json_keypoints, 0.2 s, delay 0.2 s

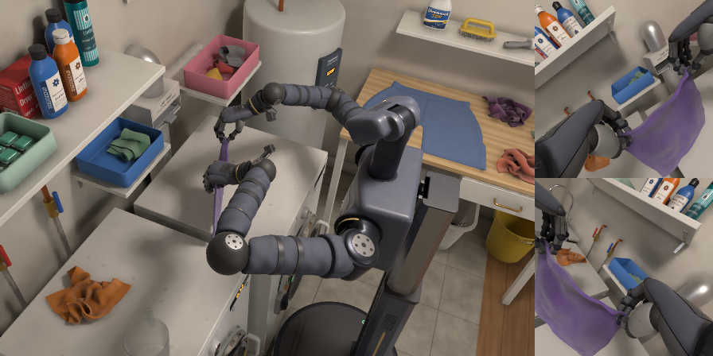R 561 -156 1154, 22 21 -95, 85 43 30, 2, tips 16 40 123, 20 57 125, 4 56 125, -12 52 122, -27 54 109. L 507 45 1154, 29 -11 -95, -95 9 -30, 0, tips 15 -41 123, 21 -56 126, 4 -55 125, -13 -51 122, -27 -52 109. Base. Camera 97 990 2224, 18 -68 -71, -95 -32 6
{"right": {"points": [534.1, -181.1, 1268.6, 551.5, -160.6, 1151.2, 570.2, -151.1, 1157.7], "thumb": [16.3, 39.8, 123.0], "index": [20.5, 57.3, 125.3], "middle": [4.0, 56.4, 124.9], "ring": [-12.5, 52.0, 122.1], "little": [-27.3, 53.7, 109.3]}, "left": {"points": [472.3, 58.7, 1268.2, 497.2, 46.1, 1151.1, 516.2, 44.3, 1157.0], "thumb": [15.4, -40.9, 123.5], "index": [21.5, -56.2, 125.6], "middle": [4.2, -55.3, 124.9], "ring": [-12.6, -50.5, 122.0], "little": [-27.3, -52.2, 109.4]}, "base": [0.0, 0.0, 0.000]}

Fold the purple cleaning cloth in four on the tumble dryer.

{"right": {"points": [508.1, -249.1, 1264.7, 525.4, -226.3, 1147.7, 541.5, -216.0, 1153.8], "thumb": [15.8, 44.7, 121.3], "index": [20.3, 52.3, 123.5], "middle": [4.1, 55.6, 124.9], "ring": [-12.5, 52.7, 122.1], "little": [-27.3, 53.9, 109.3]}, "left": {"points": [418.4, -18.9, 1264.8, 444.3, -29.5, 1147.7, 463.9, -29.7, 1153.8], "thumb": [15.9, -46.2, 121.8], "index": [20.9, -50.3, 123.6], "middle": [4.3, -54.2, 124.4], "ring": [-12.6, -50.4, 122.0], "little": [-27.2, -52.6, 109.4]}}
